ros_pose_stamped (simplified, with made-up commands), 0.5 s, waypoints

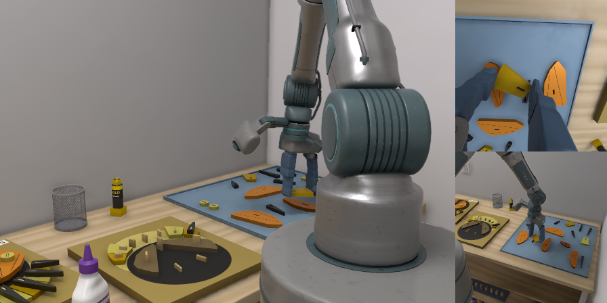R 504 -195 73, 2 9 -100, 2 100 9, 60. Base. Camera -499 519 472, 86 -46 -24, -47 -88 0
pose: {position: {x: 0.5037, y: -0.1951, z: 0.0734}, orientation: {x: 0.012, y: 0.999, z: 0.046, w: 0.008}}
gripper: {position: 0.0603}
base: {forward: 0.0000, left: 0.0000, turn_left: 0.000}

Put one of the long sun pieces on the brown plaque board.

pose: {position: {x: 0.4832, y: -0.0673, z: 0.0760}, orientation: {x: -0.353, y: 0.934, z: 0.049, w: -0.014}}
gripper: {position: 0.0523}
base: {forward: 0.0001, left: 0.0001, turn_left: 0.000}
